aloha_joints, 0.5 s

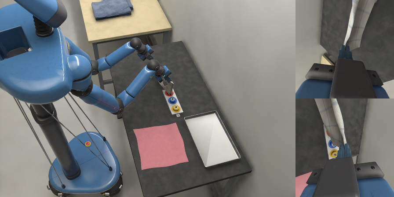R joints -10 23 101 -6 -91 -80, 654 -135 189, 55 -1 -83, 83 -2 55, 3. L joints -16 25 98 -8 -90 -78, 660 86 188, 55 0 -84, -83 2 -55, 2. Torso joints 732. Base. Camera -92 -1090 1508, 33 53 -78, 86 -51 2
[-0.274, 0.440, 1.703, -0.146, -1.577, -1.359, 0.03, -0.180, 0.401, 1.770, -0.106, -1.595, -1.398, 0.03, 0.732, 0.000, 0.000, 0.000]

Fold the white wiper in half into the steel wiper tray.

[-0.316, 0.455, 1.668, -0.183, -1.533, -1.302, 0.01, -0.130, 0.406, 1.751, -0.071, -1.549, -1.462, 0.00, 0.732, 0.000, 0.000, 0.000]
